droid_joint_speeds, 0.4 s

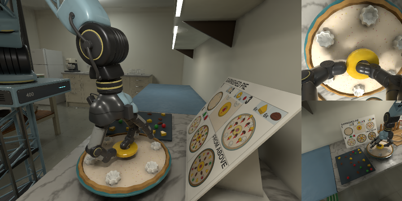R joints 47 37 23 111 -14 34 -72, 615 -271 66, 6 8 -99, 57 82 10, 17, tips 0 -22 158, 30 110 168, 0 18 160, -30 110 168. Torso joints 522. Camera 714 -603 305, -4 97 -25, 100 5 3

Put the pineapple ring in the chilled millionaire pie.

[-0.03, 0.03, -0.01, -0.01, -0.01, -0.02, 0.02, 0.99, 0.000, 0.000, 0.000, 0.000, 0.000, 0.000, 0.000, 0.000, 0.000, 0.000, 0.000, 0.000, 0.000]
